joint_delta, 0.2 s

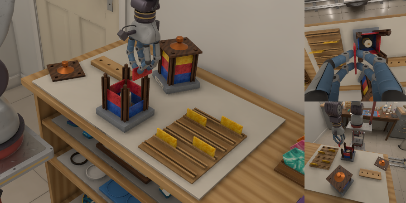R joints 9 22 118 0 40 -95, 666 -76 1081, -1 0 -100, 8 100 0, 0, tips 19 -8 146, 18 7 146, -18 8 146, -18 -8 146. Torso joints 534. Camera -44 -733 1624, 62 54 -57, 68 -73 5

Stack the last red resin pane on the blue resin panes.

R483495519501486476500t500509496i500484493m500485493r500517492
